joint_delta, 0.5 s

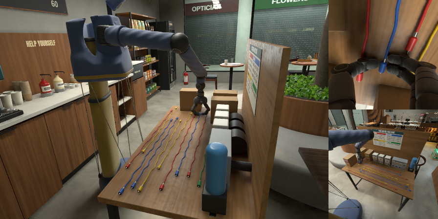R joints 84 27 -122 89 -51 -4 -23, 763 -137 2, 2 6 -100, -100 8 -1, 19, tips 0 -21 158, 15 19 159, -15 20 160. Torso joints 916. Base. Camera 543 -1743 637, -5 94 -34, 100 4 -5

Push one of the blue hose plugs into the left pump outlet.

R498500500499503499498492t500502500i500494501m500495500
